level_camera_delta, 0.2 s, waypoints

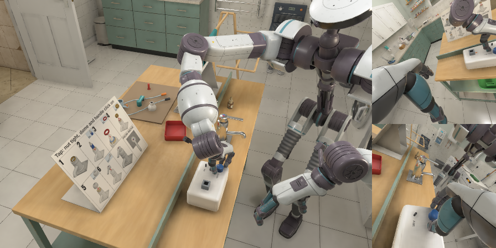R 140 880 825, 1 100 4, 69 -3 72, 39, tips 21 29 152, 34 87 154, 9 88 154. L 290 752 515, 0 100 0, 98 0 18, 119, tips 22 14 152, 30 -130 154, 6 -130 154. Base. Camera 985, 0 62 78, 100 0 0

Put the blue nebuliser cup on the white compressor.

R495485505500501500505t500496501i500504500m500503500 L500501500500500500500 B499500500
